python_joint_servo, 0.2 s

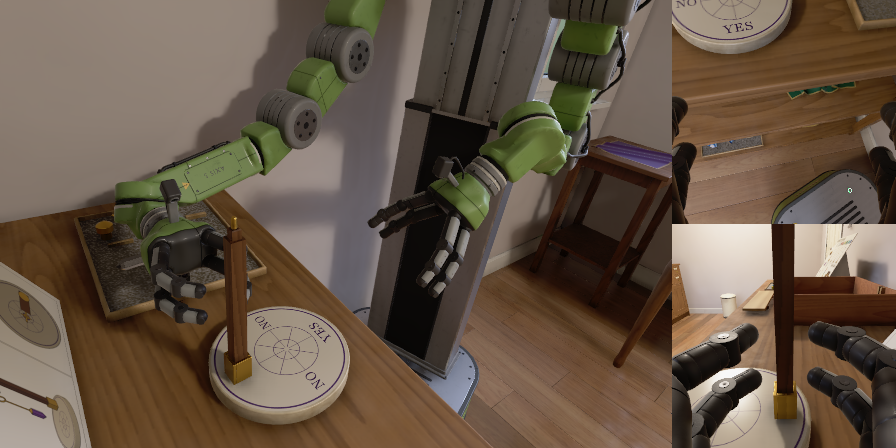R joints 8 20 16 44 121 -98 19, 629 -22 111, 28 96 0, 96 -28 1, 33, tips 19 -25 147, 18 25 147, -18 25 147, -18 -25 146. L joints -3 -48 24 135 48 -87 88, 361 89 85, 57 -40 -72, -54 -84 5, 126, tips 18 74 147, 18 -74 147, -18 -74 147, -18 74 147. Torso joints 686. Camera 882 277 430, -74 -45 -49, -56 82 10
right.servo_j([0.135, 0.353, 0.281, 0.762, 2.119, -1.707, 0.329])
right.gripper.move(0.033)
right.move_thumb(0.019, -0.025, 0.147)
right.move_index(0.018, 0.025, 0.147)
right.move_middle(-0.018, 0.025, 0.147)
right.move_ring(-0.018, -0.025, 0.146)
left.servo_j([-0.057, -0.839, 0.423, 2.351, 0.835, -1.514, 1.536])
left.gripper.move(0.126)
left.move_thumb(0.018, 0.074, 0.147)
left.move_index(0.018, -0.074, 0.147)
left.move_middle(-0.018, -0.074, 0.147)
left.move_ring(-0.018, 0.074, 0.147)
torso.move(0.686)

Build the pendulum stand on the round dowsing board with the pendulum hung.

right.servo_j([0.154, 0.352, 0.281, 0.761, 2.128, -1.736, 0.341])
right.move_thumb(0.019, -0.024, 0.147)
right.move_ring(-0.018, -0.024, 0.146)
